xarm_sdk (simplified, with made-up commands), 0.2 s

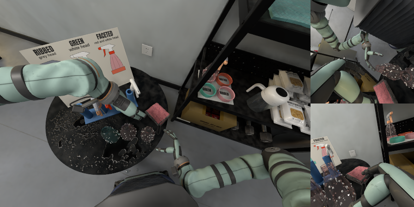R 396 -117 82, 52 69 -50, 80 -60 0, 81, tips 12 -7 104, 18 86 105, 3 86 105. L 493 -3 246, 24 -19 -95, 64 77 2, 53, tips 13 -6 105, 18 -72 106, 4 -72 105. Base. Head -12 34. Camera 334 -18 636, 41 -17 -90, -17 -98 10
right.set_servo_cartesian([396.2, -117.3, 82.1, 179.9, -60.0, 53.1])
right.set_gripper_position(850)
right.move_thumb(12.5, -7.2, 103.9)
right.move_index(18.1, 86.4, 105.2)
right.move_middle(3.4, 86.5, 105.3)
left.set_servo_cartesian([492.7, -2.8, 245.8, 179.1, 17.9, 139.8])
left.set_gripper_position(562)
left.move_thumb(12.8, -6.2, 104.6)
left.move_index(18.0, -72.0, 105.7)
left.move_middle(3.7, -72.2, 105.1)
base.move(0.0, 0.0, 0.0)
head.move(-11.6, 34.4)

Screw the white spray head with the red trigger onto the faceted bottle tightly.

right.set_servo_cartesian([396.2, -117.3, 82.2, 179.9, -60.0, 53.1])
right.move_thumb(12.2, -7.7, 104.0)
right.move_index(18.1, 86.8, 104.9)
right.move_middle(3.4, 86.1, 105.0)
left.set_servo_cartesian([527.6, 32.1, 250.3, 178.9, 18.3, 146.8])
left.set_gripper_position(565)
left.move_thumb(12.9, -6.6, 104.5)
left.move_index(18.0, -72.2, 105.7)
left.move_middle(3.8, -72.4, 105.1)
